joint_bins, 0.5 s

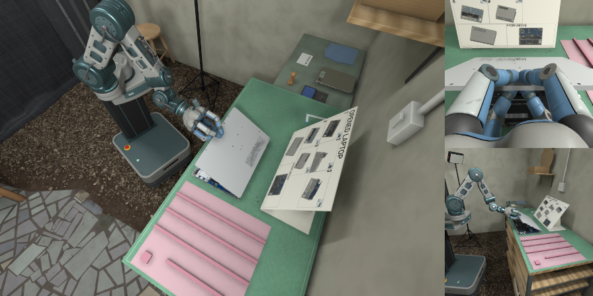R joints 37 -70 33 131 24 -51 160, 678 108 124, 89 29 -35, -2 -74 -67, 1, tips 0 -10 156, 10 0 155, 0 10 156, -10 0 156. Torso joints 584. Base. Camera 1022 -218 797, -37 37 -85, 69 72 2

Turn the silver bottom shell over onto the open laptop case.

127 127 138 128 137 120 139 0 128 128 128 128 128 128 128 128 128 128 128 128 128 128 128 128
